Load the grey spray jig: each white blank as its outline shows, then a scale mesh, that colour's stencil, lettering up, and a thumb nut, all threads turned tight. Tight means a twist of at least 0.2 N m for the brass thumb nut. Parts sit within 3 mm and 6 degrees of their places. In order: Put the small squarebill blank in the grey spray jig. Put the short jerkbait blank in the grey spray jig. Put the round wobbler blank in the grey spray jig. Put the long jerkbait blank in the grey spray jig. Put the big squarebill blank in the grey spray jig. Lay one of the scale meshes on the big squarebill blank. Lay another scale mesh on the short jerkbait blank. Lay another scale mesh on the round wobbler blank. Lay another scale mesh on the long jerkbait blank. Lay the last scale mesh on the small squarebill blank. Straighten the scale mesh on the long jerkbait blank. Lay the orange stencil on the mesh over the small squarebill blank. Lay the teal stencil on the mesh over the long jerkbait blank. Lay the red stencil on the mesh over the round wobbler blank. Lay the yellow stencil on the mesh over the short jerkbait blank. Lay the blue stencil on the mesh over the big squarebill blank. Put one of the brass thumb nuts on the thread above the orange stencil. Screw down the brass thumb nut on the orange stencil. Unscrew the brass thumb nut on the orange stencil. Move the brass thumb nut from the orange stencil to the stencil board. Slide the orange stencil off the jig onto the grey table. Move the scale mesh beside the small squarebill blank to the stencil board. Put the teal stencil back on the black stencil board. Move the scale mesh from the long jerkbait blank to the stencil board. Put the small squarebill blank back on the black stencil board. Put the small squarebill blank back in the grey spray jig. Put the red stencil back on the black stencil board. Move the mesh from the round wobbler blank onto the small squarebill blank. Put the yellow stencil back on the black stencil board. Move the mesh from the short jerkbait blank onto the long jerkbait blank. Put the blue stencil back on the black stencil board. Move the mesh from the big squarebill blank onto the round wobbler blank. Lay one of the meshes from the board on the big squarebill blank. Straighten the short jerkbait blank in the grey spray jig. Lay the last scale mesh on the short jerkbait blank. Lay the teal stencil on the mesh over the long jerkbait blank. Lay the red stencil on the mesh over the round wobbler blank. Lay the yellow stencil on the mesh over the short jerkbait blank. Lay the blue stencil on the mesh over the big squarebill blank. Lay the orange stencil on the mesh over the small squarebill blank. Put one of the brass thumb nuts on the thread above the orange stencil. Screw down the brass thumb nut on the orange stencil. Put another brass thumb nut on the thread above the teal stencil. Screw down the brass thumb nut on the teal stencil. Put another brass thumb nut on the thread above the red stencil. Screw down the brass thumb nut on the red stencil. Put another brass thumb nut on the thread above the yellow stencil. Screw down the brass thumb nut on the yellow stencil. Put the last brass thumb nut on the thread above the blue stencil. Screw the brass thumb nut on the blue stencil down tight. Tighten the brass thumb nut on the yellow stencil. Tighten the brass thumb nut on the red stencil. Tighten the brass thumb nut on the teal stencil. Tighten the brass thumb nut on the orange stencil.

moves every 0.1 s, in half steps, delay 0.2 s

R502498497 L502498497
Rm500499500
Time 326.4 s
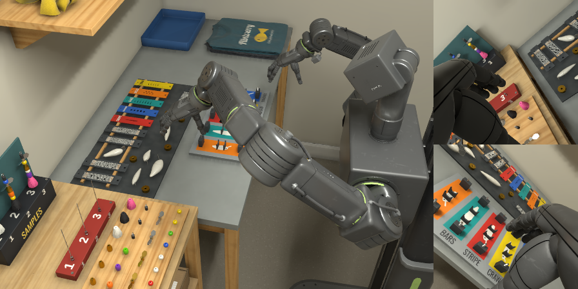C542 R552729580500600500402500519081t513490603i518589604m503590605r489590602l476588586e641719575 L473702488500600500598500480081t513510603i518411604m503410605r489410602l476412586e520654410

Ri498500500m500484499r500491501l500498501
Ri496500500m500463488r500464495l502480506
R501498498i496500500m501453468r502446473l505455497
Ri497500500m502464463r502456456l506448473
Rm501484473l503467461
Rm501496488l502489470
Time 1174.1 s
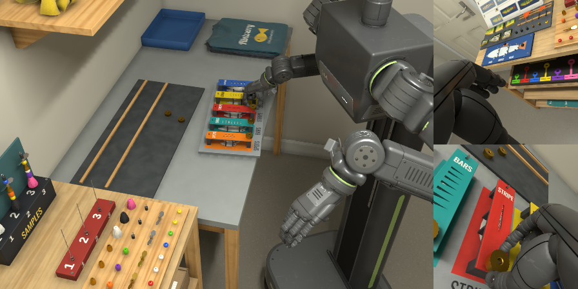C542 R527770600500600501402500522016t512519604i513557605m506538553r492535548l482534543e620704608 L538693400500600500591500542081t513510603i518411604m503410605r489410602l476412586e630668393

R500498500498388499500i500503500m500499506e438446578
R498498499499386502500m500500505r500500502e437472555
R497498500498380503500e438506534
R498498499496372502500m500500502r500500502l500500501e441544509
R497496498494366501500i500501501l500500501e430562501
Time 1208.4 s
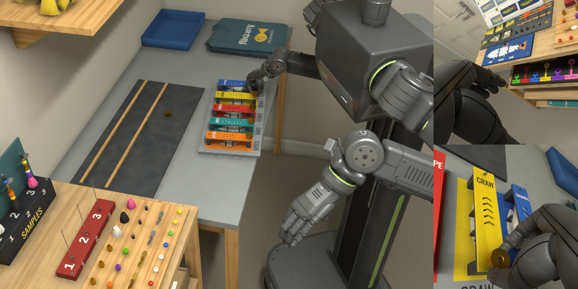C542 R530770620500600499426500568011t513523604i514555605m505538553r492536547l482535543e617723577 L538693400500600500591500543081t513510603i518411604m503410605r489410602l476412586e630668393

Rm500499501r500500501l500500501
hold
Rt502506499
hold
R498500503
hold
Ri500495499m500500502r500499501l501499501
hold
Ri500496499
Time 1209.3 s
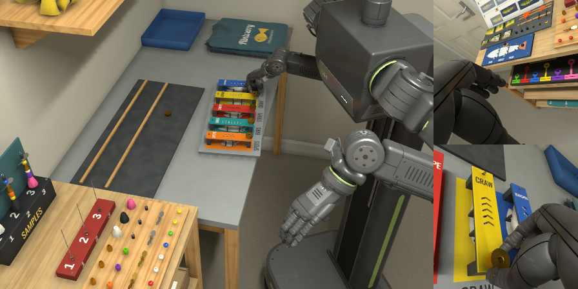C542 R530770620500600499427500568011t513522605i513555605m505537555r492535549l482534544e617723577 L538693400500600500591500543081t513510603i518411604m503410605r489410602l476412586e630668393

Rt502506499
Rr500500501l500500501
Rt501503499i500498499e505496511
R500500503499500502500t500501500i500501500r500500499l500500499
R500500503499484502500t500499500r500500499l500500499e522470551
R499500502500456500500t500499500i500502500
R500502500501422498500t500498500i500502500
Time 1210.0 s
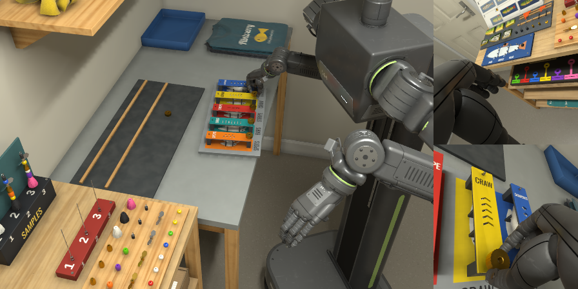C542 R530770620499600499426500567013t513521605i513556605m505537556r492535549l482534544e619722580 L538693400500600500591500543081t513510603i518411604m503410605r489410602l476412586e630668393

R502502501498390499500t500498500i500503500e524388657
R503502500498368499500t500494499i500506500m500500502r500500502l500500501e498388655
R502500501497358500500t500495499m500499504r500498503e472420623
R498498503498356503500t500497499m500500505r500498503l501499504e452478576
R496496502496354505500m500500504r500499503e433526540
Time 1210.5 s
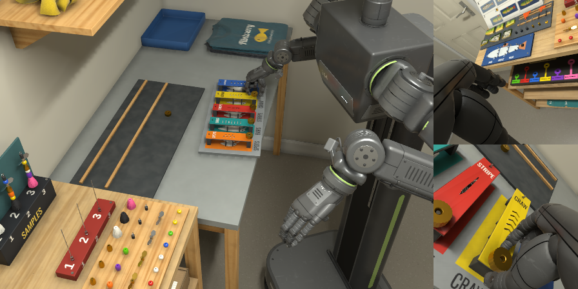C542 R531770619502600500400502495021t513515604i513561605m505537558r492534551l482534545e621702609 L538693400500600500591500542081t513510603i518411604m503410605r489410602l476412586e630668393

R495494496495352506500m500500503l500500503e418530544
R496492495496350505500t499501500i500501500r500500502l500500502e404498571
R497494498498352503500t499505500i500496500r500501502l500500502e389450604
R497496500496352502500e369414617
R499498502497362500500e360400606
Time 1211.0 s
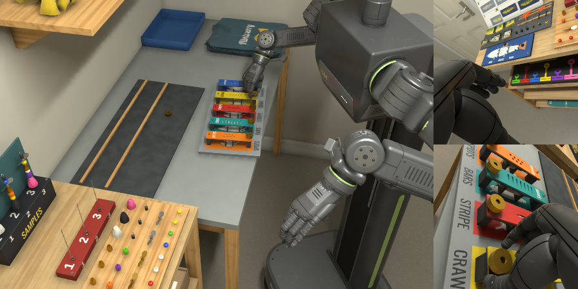C542 R530770619500600501457501410021t513516604i513562605m505536562r492533554l482533549e604702622 L538693400500600500591500542081t513510603i518411604m503410605r489410602l476412586e630668393

R502498501498382499500t500503500i500496500e373416575
R502498501498426499500t500503500i500496500e415442542
R503498500498484499500i500496500
R503498500500538500500t500503500i500497500
R503498500500578500500t500499500i500499500
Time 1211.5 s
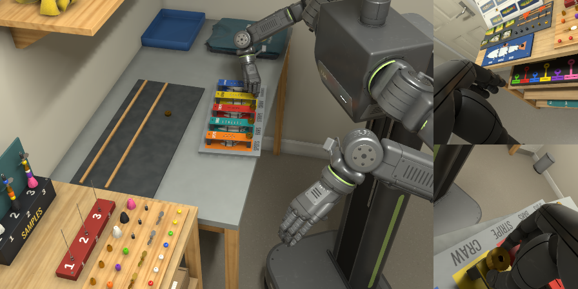C542 R530770619500600499527499404013t512521604i513557605m506536562r492534555l482533550e583687637 L537693400500600500591500542081t513510603i518411604m503410605r489410602l476412586e630668393

R502498501500598500500t501505499i501495499m500500499l500500499e592528466
R502498501500608500500t501511498i501489497m500500497r500500497l500500498
R502500501500610500500t502514496i502486495l501500498e594512460
R502500501500610500500i502487496m500500497l501500498
R500500503500610500500t502514496i502486495m500500497r500500498l501500498
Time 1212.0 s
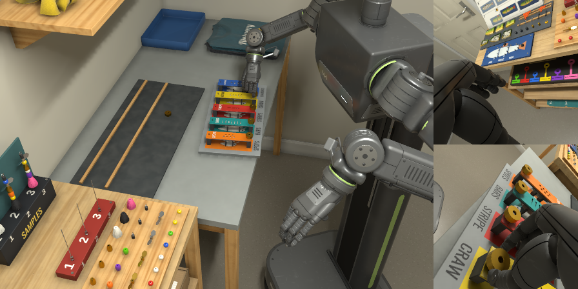C542 R530770619500600500461500408010t512523604i513554605m506536560r492534553l482533548e600691631 L538693400500600500591500543081t513510603i518411604m503410605r489410602l476412586e630668392

R500498503500612500500i502486496r500500498l500500498e577504452
R500498503500612500500m500500497r500500498l500500498e573512444
R500498503500610503500r500500498l500500498e570536425
R499500502500610503500
R499500502500610503500m500500498r500500498l500501498e552608355
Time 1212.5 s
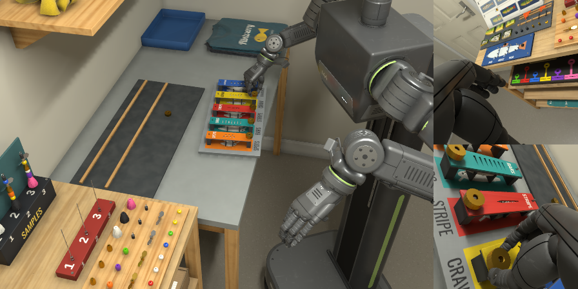C542 R530770620501600499406501466010t512524604i513555605m506536556r492534550l482533545e616693620 L538693400500600500591500543081t513510603i518411604m503410605r489410602l476412586e630668393

R499498502502612501500
R499500502500612500500
R499500502501604498500m500501499r499501499l500501499e471610337
R500500500501590498500e465576385
R500500503500566500500t501507498i501493498e473542438
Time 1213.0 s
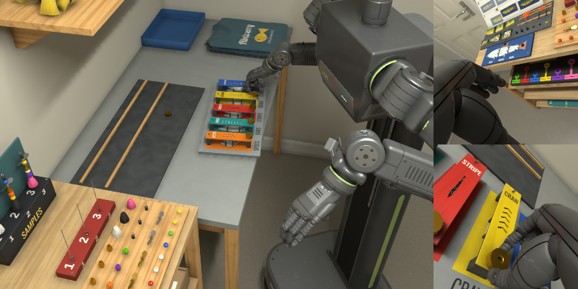C542 R530770620500600499410500544010t512523604i513554605m506537554r492534548l482534543e621717587 L538693400500600500591500543081t513510603i518411604m503410605r489410602l476412586e630668393

R500500503499538502500t501500500i501500500m500499501r501499501l500499500e489514482
R500500503499500502500t501499500i500501500e511480535
R499500502501462498500t501499500i500502500e528446587
R500500500501422498500t501499500i500502500
R500502500501388498500t501498500i500503500e520388656
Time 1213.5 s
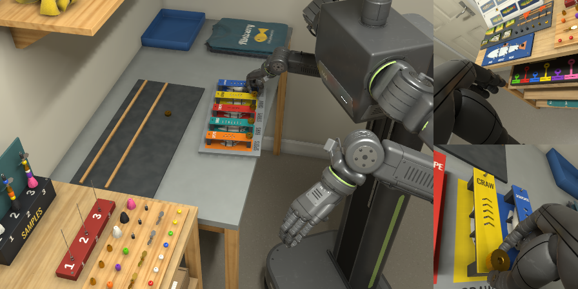C542 R530770620499600499421500561013t512520604i513556605m506536554r492534549l482534543e620719585 L538693399500600500591500542081t513510603i518411604m503410605r489410602l476412586e630668393

R503502500498368499500t500494500i499506500m500500503r500500502l500500502e495388652
R502500501497358500500t500495500i499506500m500500505r499500504e469418624
R498498503499356502500t500497500m500500505l500499505e450474578
R496496502496354505500m500500505e433530537
R494494498495352506500i500501500r500500502e419536540
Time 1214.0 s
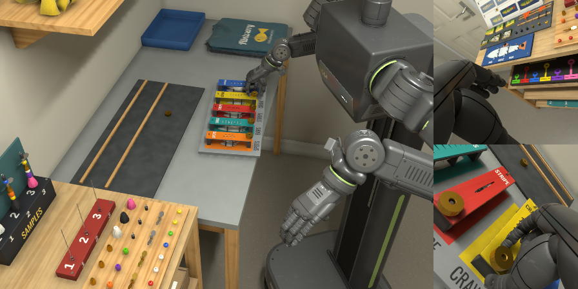C542 R531771620503600501403503475021t512515604i513562605m506536559r492533552l482533546e619701613 L538693400500600500591500542081t513510603i518411604m503410605r489410602l476412586e630668393

R496494495494350505500e403504568
R497494498498350503500t500505500i500495500m499501501r500500503l501500502e385452602
R497496500499352502500i500495500e369416615
R499496502497364500500i500495500e363404603
R502498501498382499500t500503500i500495500e373416575
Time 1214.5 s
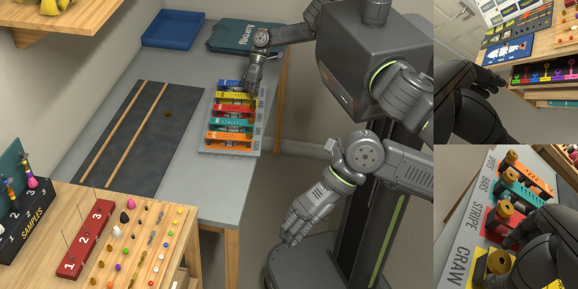C542 R530770619499600501478500402017t512519604i513560605m505537562r492533555l482532550e598698627 L538693400500600500591500542081t513510603i518411604m503410605r489410602l476412586e630668393

R502498501498426499500t500503500i500495500
R502498501498484499500t500503500
R503498500498538499500t500503500i500499500e526498495
R503498500500578500500t501504499i501494498r500500499l500500499
R502498501500598500500t501509498i501488497m500500498r500500498l500500498e588520468
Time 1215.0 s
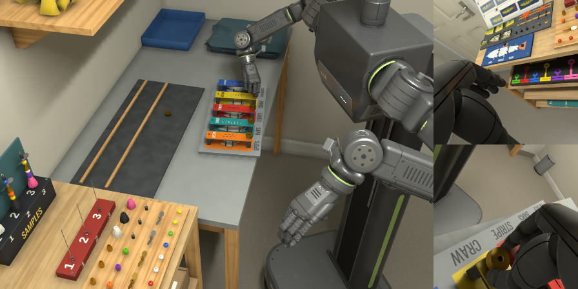C542 R530770619500600499520499402012t512522604i513556606m505537562r492533556l482532550e585688636 L537693400500600500591500542081t513510603i518411604m503410605r489410602l476412586e630668392

R502500501500608500500t502514496i502485495m500500497r500500497
R502500501500610500500t503514496l501500498
R502500501500612500500t503515496i502485495m500500497r500500498l501500498
R500498503500612500500r500500498
R500498503500612500500m500500497r500500498l500500498
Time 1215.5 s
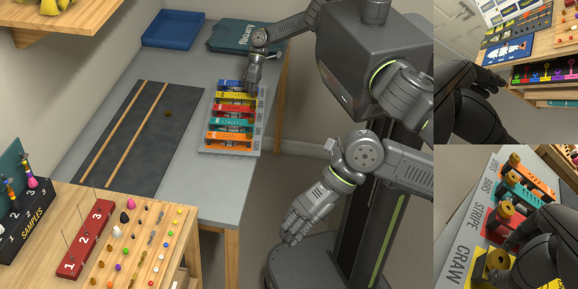C542 R530770619500600500447500415010t511523604i513554605m505537559r492533553l483532548e603692629 L538693400500600500591500543081t513510603i518411604m503410605r489410602l476412586e630668393

R500498503500612500500r500500498l500500498e571506450
R502498501499610502500e569532429
R502498501500610503500t503514496m500500498r500500498l500501498
R500498500500612503500e556610353
R499500502502612501500
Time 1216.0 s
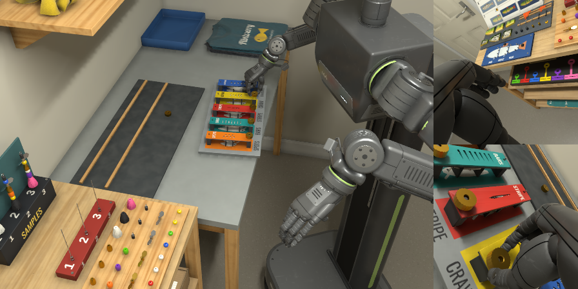C542 R530770620501600499402501480010t512523604i513554605m505537556r492533550l482533545e619696616 L538693400500600500591500543081t513510603i518411604m503410605r489410602l476412586e630668393

R499500502502614501500m500501498r500501499l500501499
R500500500501606498500e472610333
R500500500501592498500e464576377
R499500502501568498500e470544429
R499500502500540500500t502513497i502486496r499501499l500501499
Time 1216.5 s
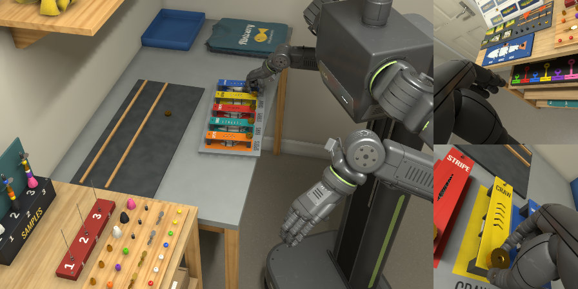C542 R530770620500600499416501555011t512523604i513554605m505538553r492534548l482534543e620720583 L538693399500600500591500543081t513510603i518411604m503410605r489410602l476412586e630668393

hold
hold
Rt503512497i502488497r500501499
Rt503511497i502490497
Rt502508498i501493498
Rt501503499i500497499e504496508
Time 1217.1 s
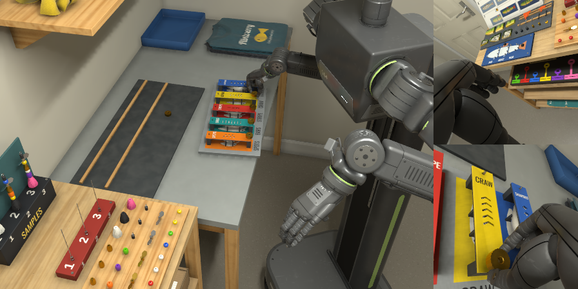C542 R530770620500600499427501568011t512522604i513554605m505538553r491536547l482535542e618723578 L538693400500600500591500543081t513510603i518411604m503410605r489410602l476412586e630668393

R499500502499494502500t500499500i499500500r500499501e513484527
R499500502500472500500t500499500i500501500e529458569
R499500502500442500500t500498500i500502500
R502500501500406500500t500498500i500503500e531398644
R503502500500380500500t500495500i500506500m500500501r500500501l500500501e513388651
R503500500500366500500t501495500i500507500m500499504r500499503l500499503e485400638
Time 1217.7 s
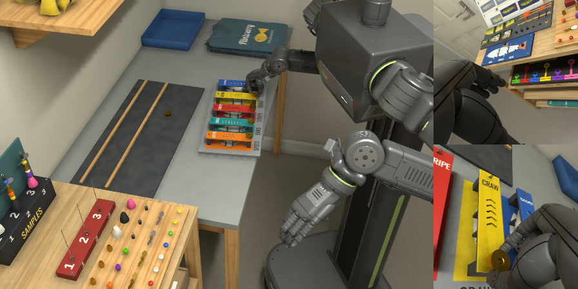C542 R530770620500600499414500551015t512519604i513556605m505538553r492535548l482535543e622713594 L538693399500600500591500543081t513510603i518411604m503410605r489410602l476412586e630668393

R500498503499360502500t501497500m500498506l501497503e461444600
R498496503498358503500m500499506r500499505l500499503e444492563
R496496499496356505500m500500505r500500504e427508558
R495496496496354505500m500500504l500500502
R497496498495354504500t500504500i500497500m500500503r500500503l501499504
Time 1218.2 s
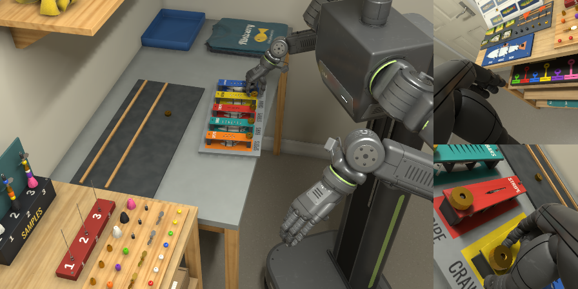C542 R531771620502600501410502457022t512515604i512563605m505536559r492533552l482533546e615702615 L538693400500600500591500542081t513510603i518411604m503410605r489410602l476412586e630668393

R497496500496356502500t500505500i500495500r500500502e384464586
R499496502497360500500t500505500i500495500e374436591
R499496502500376500500t500505500i500494500e375422582
R500496500500400500500t500504500i500495500e392434559
R502498501498456499500t500504500i500496500
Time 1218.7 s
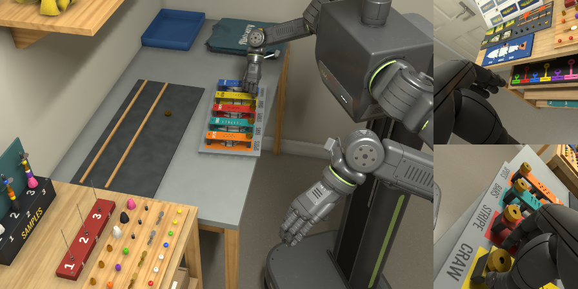C542 R530770619499600500493500400016t512520604i513559606m505536562r492533556l482532550e591693632 L538693400500600500591500542081t513510603i518411604m503410605r489410602l476412586e630668393

R502498501498512499500t500504499i500496499m500500499r500500499l500500499
R503498500500560500500t500509498i501490497m500500498r500500498l500500498
R503498500500588500500t501514496i502485495m500500497r500500497
R502498501500602500500m500500497l501500498e600546445
R502498501500608500500t503516496i502486496m500500497r500500498l501500498e601552433
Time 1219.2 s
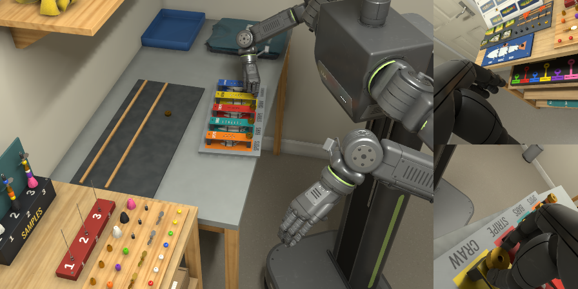C542 R530770619500600499503499400011t512523604i513555605m505536561r492534554l482533549e591691634 L537693400500600500591500542081t513510603i518411604m503410605r489410602l476412586e630668393

R502500501500608500500m500500497r500500498
R502498501500608500500t504515496r500500498l500500498
R500498500500608500500t504513496m500500497r500500498l500500498
R500500500500610500500t504511497i502489497r500500498
R499500502500610500500t503509498i501490498m500500498r500500498l500501498e564522430
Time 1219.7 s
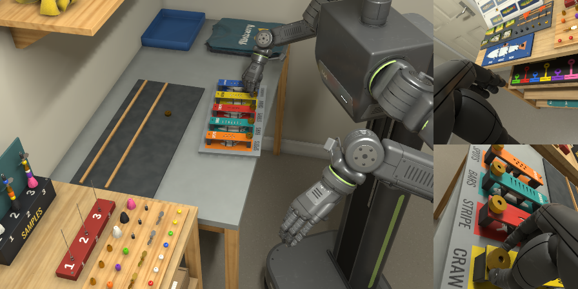C542 R530770619500600500431500427010t511523604i513555605m505536557r492533551l483533546e611698621 L538693400500600500591500543081t513510603i518411604m503410605r489410602l476412586e630668393

R500498500500608500500t503508498i501492498m500501498r500501498
R500498500499608502500e544578376
R499500502502610501500t502506499i501493498l500501499
R499500502502610501500t502505499i501494499m500500501r499502500l500501500
R500500500501608498500i501495499e477594349
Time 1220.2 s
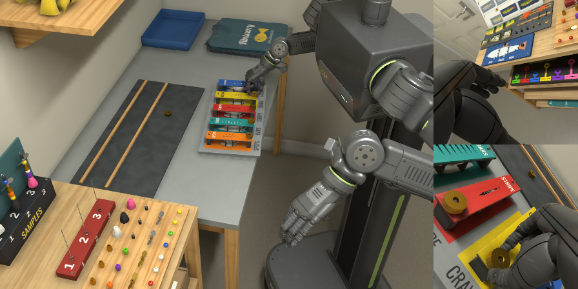C542 R530770620501600499400500498011t512523604i513555606m505537554r492534549l482534544e622709600 L538693400500600500591500543081t513510603i518411604m503410605r489410602l476412586e630668393

R500500500501596498500m500500502r500501501l500500501e470566389
R499500502501580498500t501505499i500496499m500500501e474540431
R499500502500552500500t501501500i500498500m500500499e485518469
R499500502499522502500t500499500i500501500m500500499r500500499l500500499e501498508
R499500502502480501500t500499500i500501500e524464562
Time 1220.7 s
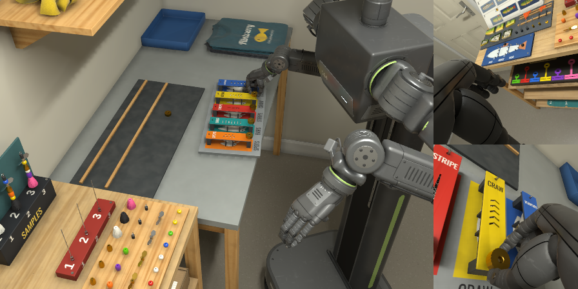C542 R530770620500600499422501563012t512522605i513555606m505537555r492535549l482534544e618722579 L538693399500600500591500543081t513510603i518411604m503410605r489410602l476412586e630668393

R499500502503442500500t501498500i500502500
R502502501501406498500t501498500i500503500e532398645
R503502500498380499500t500495500i500506500m500500501r500499501l500500501e513390651
R503502502498366499500t500495500i500506500m500499504r500499504l501498502e487404637
R500498503499360502500t500497500m500499506l501499504e463450597
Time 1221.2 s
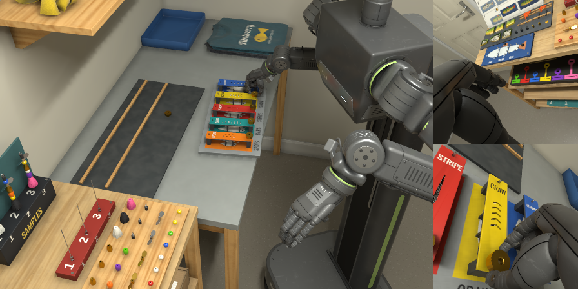C542 R530770619501600500407501536016t512519605i513558606m505537554r492535548l482534543e623708600 L538693400500600500591500542081t513510603i518411604m503410605r489410602l476412586e630668393

R498498503498358503500m500500505l500500503e444496563
R496496499496354505500m500500504r500500502l500500502e427510558
R495496496496354505500i500501500l500500501
R497496498496354505500t500505500i500496500m500500502r500499503l500499503
R497496500496356502500t500506500i500493500e383454595
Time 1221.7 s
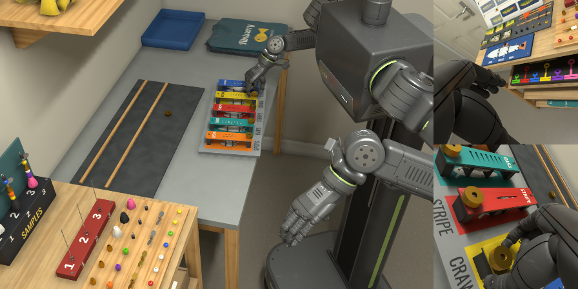C542 R531771619501600500421501438022t512515605i513563606m505536561r492534553l482533547e611703617 L538693400500600500591500543081t513510603i518411604m503410605r489410602l476412586e630668393

R497496500497358500500t500506500r500500502e369428600
R499496502498374499500t500506500i500494500e370416589
R502498501500400500500t500504499i500495499e389426563
R502498501500456500500t501508497i501491497m500500498r500500498l501501498
R503498500500512500500t501512496i502487495m500500497
